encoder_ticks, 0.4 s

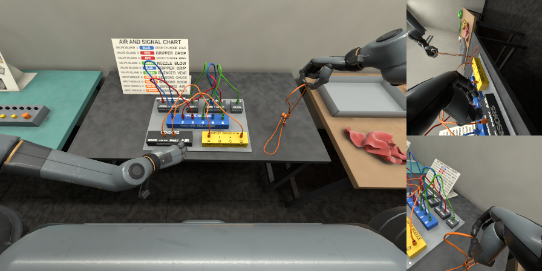R joints 111 87 -146 85 -5 34 124, 602 -379 314, -7 26 -96, 95 30 1, 0, tips 18 35 108, 24 50 109, 6 45 64, -14 42 56. L joints 66 73 -124 127 -49 -43 71, 411 117 138, 67 12 -73, -23 97 -6, 24, tips 17 -26 123, 25 -67 125, 6 -68 124, -14 -68 121. Torso joints 773. Base. Head 0 57. Camera 120 0 714, 54 0 -84, 0 -100 0
3314,3039,385,3011,1986,2432,3464,0,18,35,108,24,50,109,6,45,64,-14,42,56,2795,2879,632,3497,1495,1564,2851,24,17,-26,123,25,-67,125,6,-68,124,-14,-68,121,773,0,0,2048,2048,2699

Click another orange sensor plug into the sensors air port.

3378,3114,481,2979,1761,2527,3747,0,18,43,105,24,44,105,6,45,64,-13,43,56,2795,2879,632,3496,1495,1564,2852,24,17,-27,123,25,-67,125,6,-68,124,-15,-68,121,773,0,0,2048,2048,2699
